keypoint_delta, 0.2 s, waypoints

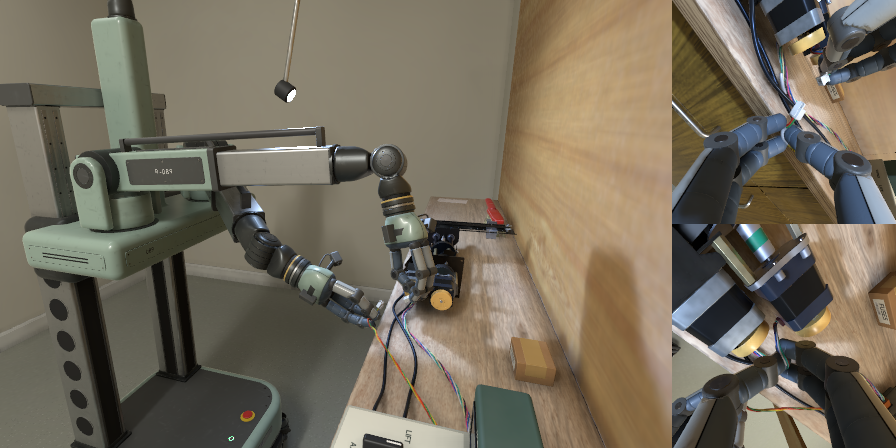R 146 307 627, 20 93 -30, 57 -35 -74, 0, tips 0 -2 144, 12 1 146, -12 2 145. L 63 354 630, 85 41 -32, 14 -77 -62, 0, tips 0 9 146, 12 -6 148, -12 -4 147. Camera 1224, 0 27 96, 100 0 0

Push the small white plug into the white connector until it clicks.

R500500500t500508497i500492496m500493497 L500500497498510504496509505t500494497i500505498m500505498
